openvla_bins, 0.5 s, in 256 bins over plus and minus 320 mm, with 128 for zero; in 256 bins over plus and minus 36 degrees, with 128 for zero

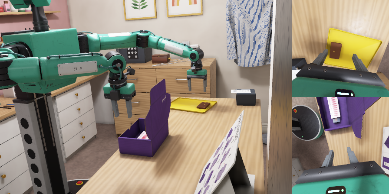R -87 66 1091, 11 91 39, 93 4 -36, 45. L 310 -45 1703, 8 96 27, -86 -7 51, 83. Base. Camera 586, -8 -96 -28

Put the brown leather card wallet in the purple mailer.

128 128 128 128 128 128 104 143 132 139 128 128 128 192 128 128 128
